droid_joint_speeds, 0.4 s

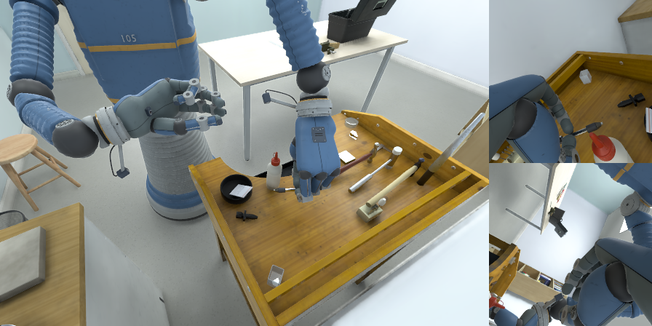R joints 55 0 126 64 132 68 13, 624 324 503, 21 98 0, -98 21 8, 24, tips 27 50 198, 41 100 200, 11 100 200, -19 65 107. L joints 121 11 -27 94 -67 32 56, 740 550 296, 5 -1 -100, -100 2 -5, 0, tips 29 -59 176, 34 -90 179, 11 -72 102, -19 -69 90. Torso joints 325. Camera 1114 358 826, -69 6 -72, 10 100 -1

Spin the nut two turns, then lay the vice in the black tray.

[0.00, 0.00, 0.00, -0.01, 0.00, 0.00, 0.00, 0.85, 0.000, 0.000, 0.000, 0.000, 0.000, 0.000, 0.000, 0.000, 0.000, 0.000, 0.000, 0.000, 0.43, 0.04, -0.09, 0.36, 0.11, 0.28, -0.27, 1.00, 0.000, 0.000, 0.000, 0.000, 0.000, 0.000, 0.000, 0.000, -0.003, 0.000, 0.000, 0.000, 0.000]
